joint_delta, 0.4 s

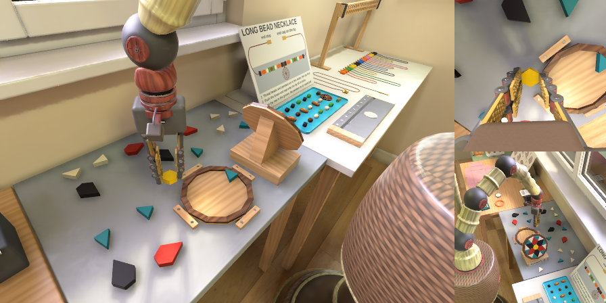R joints -53 34 23 89 0 32 66, 400 484 821, 1 1 -100, -24 -97 -1, 32. Torso joints 223. Camera 7 527 1202, 69 -33 -64, -39 -92 5

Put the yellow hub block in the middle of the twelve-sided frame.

R514410552623505419429497
